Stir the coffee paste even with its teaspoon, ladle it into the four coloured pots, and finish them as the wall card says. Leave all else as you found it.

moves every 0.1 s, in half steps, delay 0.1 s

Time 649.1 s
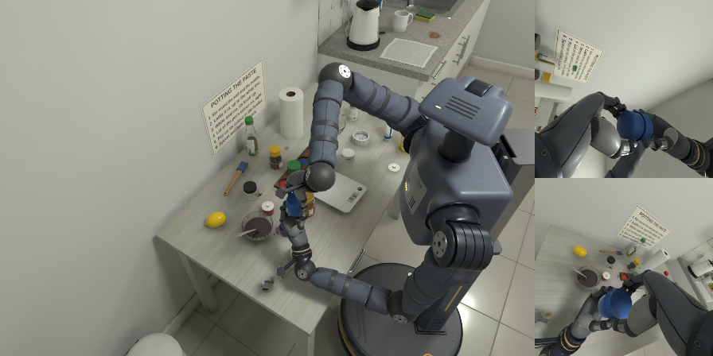C547 R509716429500600500460500591049t515514625i524579625m506576625r490542557l478541552e539645480 L508725430529407524563500422042t515485625i525425626m506432625r490457556l478459551e584771368

Lt500508500i500492500m500486500r500502502l500501502
Lt500513499i499487499m500480500r500502506l500501503
Lt500508500r500501505l501503504
Lt500503500r500500503l501501505
Lr500500502
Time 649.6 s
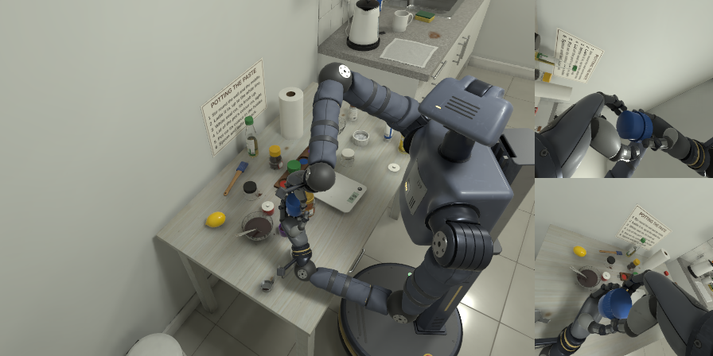C547 R509716429500600500460500591049t515514625i524579625m506576625r490543556l478542551e539645480 L508725430529407524563500422070t515497624i524411625m506412625r490459561l479461555e584771368

L500502497r500500502l500500503
L497504493r500500502
L493514490r500500502l500500502
L491524489r500500502
L490534490r500500502
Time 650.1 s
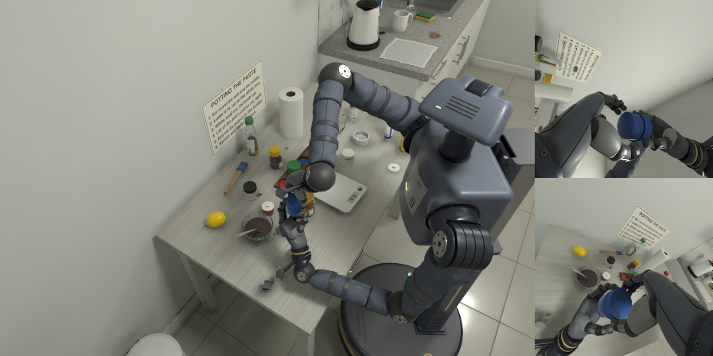C547 R509716429500600500460500591049t515514625i524579625m506576625r490543556l478542551e539645480 L507727429529407524563500422071t515496624i524410625m506411625r490459564l478461559e583771367

L487540491
L487540491
L490534490
L493526493
L495516496
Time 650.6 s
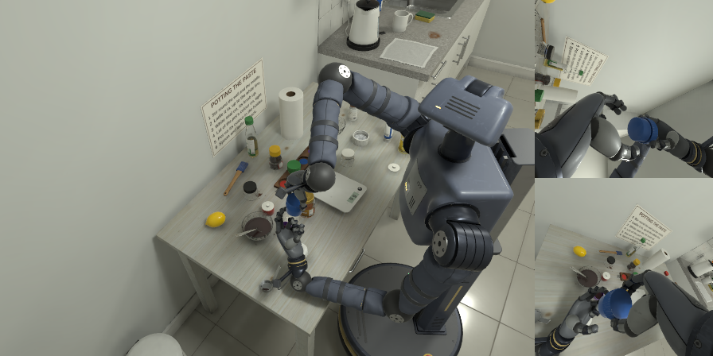C547 R509716429500600500460500591049t515514625i524579625m506576625r490543556l478542551e539645480 L504737426529407524563500422071t515496624i524410625m506411625r490459566l478461560e581771368

L502508494498498503500
L508502489493496510500
L520498475483494520500
L531496461473490530500
L540494448464486540500
